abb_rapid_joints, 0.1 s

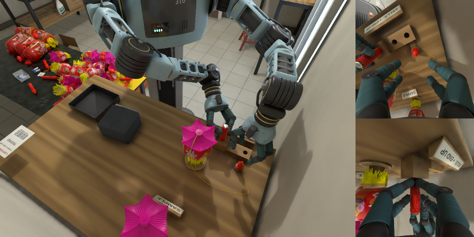R joints 85 -11 -121 92 25 -91 34, 488 95 874, 89 -3 -45, 4 100 0, 1, tips 19 -8 131, 19 9 130, -19 15 131, -19 -14 130. L joints 73 20 -62 63 -110 93 56, 603 115 924, 7 -15 -99, 94 33 2, 52, tips 19 34 131, 19 -34 131, -19 -34 131, -19 34 131. Torso joints 672. Base. Camera 849 -162 1465, -61 15 -78, 26 97 -1
T_ROB_R: MoveAbsJ [85.5,-11.1,-120.6,91.6,25.3,-91.0,33.8], vmax, fine, tool0;
T_ROB_R: g_MoveTo 1.4;
T_ROB_R: Set_thumb [18.6,-8.3,130.7];
T_ROB_R: Set_index [18.6,9.3,130.2];
T_ROB_R: Set_middle [-18.6,15.2,130.5];
T_ROB_R: Set_ring [-18.6,-14.2,129.9];
T_ROB_L: MoveAbsJ [72.9,20.0,-61.8,63.1,-110.3,92.6,56.1], vmax, fine, tool0;
T_ROB_L: g_MoveTo 52.0;
T_ROB_L: Set_thumb [18.5,34.0,130.8];
T_ROB_L: Set_index [18.6,-34.2,130.8];
T_ROB_L: Set_middle [-18.6,-34.0,131.3];
T_ROB_L: Set_ring [-18.6,33.7,131.0];
Set_torso [671.8];
Set_base [0.0,0.0,0.0];

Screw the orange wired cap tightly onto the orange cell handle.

T_ROB_R: MoveAbsJ [85.3,-11.2,-120.9,91.3,24.8,-90.9,34.2], vmax, fine, tool0;
T_ROB_R: g_MoveTo 0.0;
T_ROB_R: Set_thumb [18.6,24.7,106.7];
T_ROB_R: Set_index [18.6,-34.7,89.2];
T_ROB_R: Set_middle [-18.6,-30.6,91.5];
T_ROB_R: Set_ring [-18.6,27.9,96.9];
T_ROB_L: MoveAbsJ [74.3,18.9,-64.3,60.8,-108.0,96.0,37.6], vmax, fine, tool0;
T_ROB_L: g_MoveTo 52.2;
T_ROB_L: Set_thumb [18.5,34.5,131.3];
T_ROB_L: Set_index [18.6,-34.3,131.1];
T_ROB_L: Set_middle [-18.6,-33.8,131.2];
T_ROB_L: Set_ring [-18.6,33.8,131.0];
Set_base [0.0,0.2,0.0];
